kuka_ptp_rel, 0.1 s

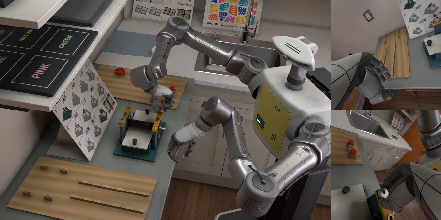R joints 94 67 -82 111 134 -107 -126, 494 -273 145, -1 1 -100, -98 -18 1, 21, tips 16 32 134, 25 70 135, 6 69 134, -11 44 70. L joints 83 50 -63 140 62 -101 101, 526 59 183, 0 -1 -100, -100 2 0, 30, tips 15 -28 134, 25 -74 135, 7 -73 135, -11 -74 131. Torso joints 726. Base. Camera 1001 1096 1235, -29 -75 -60, -95 32 6

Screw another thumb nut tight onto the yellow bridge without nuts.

R: PTP_REL {A1 0.24, A2 2.26, A3 -1.06, A4 -0.87, A5 2.72, A6 4.90, A7 7.47}
R: GRIP(4.1)
R: SET_thumb({thumb_x 0.2, thumb_y 2.1, thumb_z -0.4})
R: SET_index({index_x -0.1, index_y -1.8, index_z -0.4})
R: SET_middle({middle_x -0.2, middle_y -1.5, middle_z -0.2})
R: SET_ring({ring_x 0.0, ring_y 0.0, ring_z -1.7})
L: PTP_REL {A1 0.05, A2 0.00, A3 0.03, A4 0.08, A5 0.06, A6 -0.06, A7 0.07}
L: GRIP(29.5)
